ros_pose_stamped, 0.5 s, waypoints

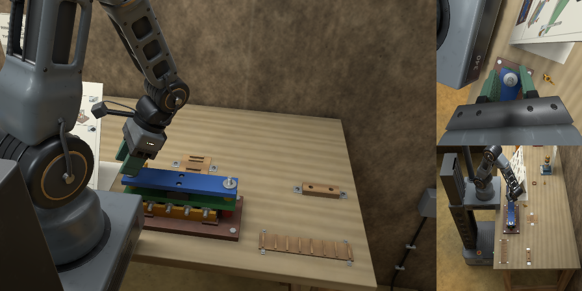R 264 -48 987, -24 44 -86, 87 49 1, 37. Base. Camera -349 -308 1522, 80 9 -60, 13 -99 3
pose: {position: {x: 0.2636, y: -0.0482, z: 0.9873}, orientation: {x: -0.485, y: -0.835, z: -0.134, w: 0.223}}
gripper: {position: 0.0367}
base: {forward: 0.0000, left: 0.0000, turn_left: 0.000}

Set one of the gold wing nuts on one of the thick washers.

pose: {position: {x: 0.4448, y: -0.0334, z: 1.0613}, orientation: {x: -0.588, y: -0.791, z: -0.102, w: 0.134}}
gripper: {position: 0.0457}
base: {forward: -0.0001, left: 0.0000, turn_left: 0.000}
